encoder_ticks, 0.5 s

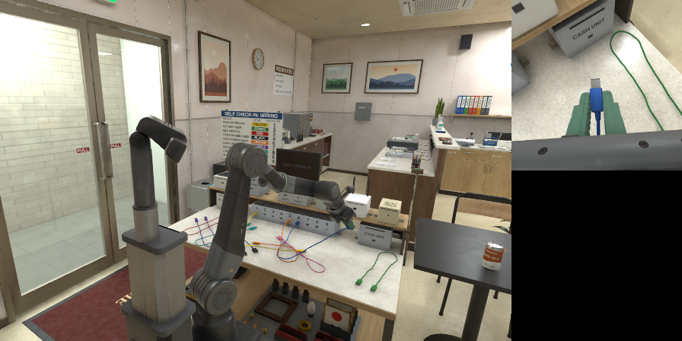R joints 22 24 84 -9 33 14, 585 -302 156, 55 -32 -77, -50 -87 0, 14. Torso joints 331. Base. Camera -555 -516 656, 83 50 -24, 51 -86 2
2297,2317,3004,1940,2425,2210,14,331,0,0,2048

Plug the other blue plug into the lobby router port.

2337,2353,2859,2226,2553,1769,0,331,0,0,2048
